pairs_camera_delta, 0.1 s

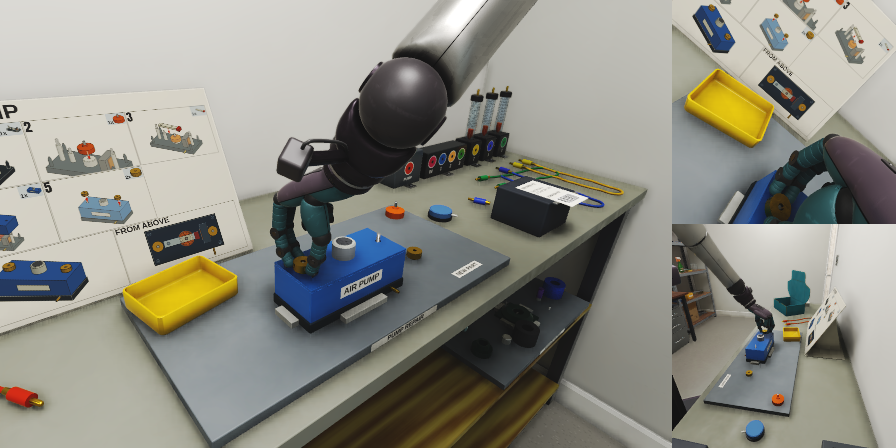R -42 45 517, -4 89 45, -71 -34 61, 18, tips 15 30 125, 24 62 125, 6 63 125, -9 41 61, -21 40 55. Camera 369, 5 -89 -45

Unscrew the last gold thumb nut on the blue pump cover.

position x=+2 y=+0 z=+0 rotation rx=+1.7 ry=-33.7 rz=-16.3 grip=-15 thumb thumb_x=-1 thumb_y=+7 thumb_z=-2 index index_x=-1 index_y=-2 index_z=+0 middle middle_x=+0 middle_y=-2 middle_z=-1 ring ring_x=+0 ring_y=+0 ring_z=+0 little little_x=+0 little_y=+0 little_z=+0
